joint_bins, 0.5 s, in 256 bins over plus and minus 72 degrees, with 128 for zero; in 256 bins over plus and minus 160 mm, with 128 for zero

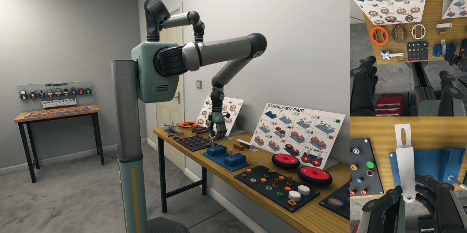R joints 103 16 -127 121 -57 -3 -90, 375 -93 110, -4 -4 -100, 17 -99 4, 22, tips 0 -20 144, 23 20 146, 0 20 146, -23 19 146. L joints -19 146 51 110 -82 54 -120, 431 225 528, 0 0 -100, 0 -100 0, 126, tips 0 76 145, 23 -74 147, 0 -74 147, -23 -74 147. Torso joints 870. Base. Camera -208 -980 495, 34 91 -24, 93 -36 -3

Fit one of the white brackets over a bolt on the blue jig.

126 126 128 124 128 130 128 15 128 128 128 128 128 128 128 128 128 128 128 128 128 128 128 128 128 128 128 255 128 128 128 128 128 128 128 128 128 128 128 128 128 128 128 128
